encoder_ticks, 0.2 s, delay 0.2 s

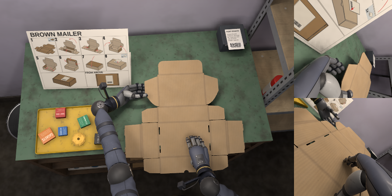R joints 2 12 -50 122 -31 -75 43, 425 -18 7, 32 -2 -95, 94 13 32, 96, tips 15 -16 120, 21 106 124, 4 106 125, -13 107 122, -28 104 102. L joints 49 10 14 31 67 -75 28, 707 167 69, -3 -100 4, -79 5 61, 56, tips 15 -11 124, 21 -83 125, 4 -82 125, -12 -84 122, -27 -82 111. Torso joints 680. Base. Camera 213 201 1266, 36 -3 -93, -8 -100 0
2071,2187,1474,3433,1692,1193,2539,96,15,-16,120,21,106,124,4,106,125,-13,107,122,-28,104,102,2608,2159,2206,2401,2815,1197,2371,56,15,-11,124,21,-83,125,4,-82,125,-12,-84,122,-27,-82,111,680,0,0,2048

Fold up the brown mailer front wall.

2149,2182,1483,3426,1836,1081,2522,96,14,-16,120,21,106,124,4,106,125,-13,107,122,-28,104,102,2567,2110,2190,2487,2792,1229,2426,57,15,-11,124,21,-83,125,4,-83,125,-12,-84,122,-27,-86,109,681,0,0,2048
